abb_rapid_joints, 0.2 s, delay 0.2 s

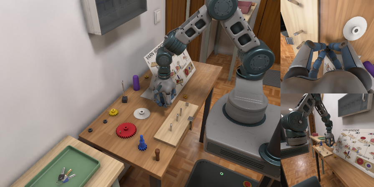R joints 83 -107 31 112 1 37 63, 417 -17 829, 1 -1 -100, 77 -63 2, 18, tips 0 -18 157, 18 0 158, 0 19 158, -19 0 157. Torso joints 579. Base. Camera 56 713 1500, 45 -66 -60, -85 -52 -7
MoveAbsJ [82.5,-107.1,30.7,112.4,1.1,36.8,63.3], vmax, fine, tool0;
g_MoveTo 17.5;
Set_thumb [0.0,-17.6,157.3];
Set_index [17.9,0.0,157.6];
Set_middle [0.0,18.9,157.5];
Set_ring [-18.6,0.0,157.2];
Set_torso [578.7];
Set_base [0.0,0.0,0.0];

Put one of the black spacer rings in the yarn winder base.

MoveAbsJ [88.1,-117.0,17.9,126.3,0.3,36.0,72.7], vmax, fine, tool0;
g_MoveTo 14.6;
Set_thumb [0.0,-16.7,156.9];
Set_index [16.2,0.0,156.9];
Set_middle [0.0,17.5,157.6];
Set_ring [-16.7,0.0,156.7];
Set_base [-0.1,0.0,0.0];
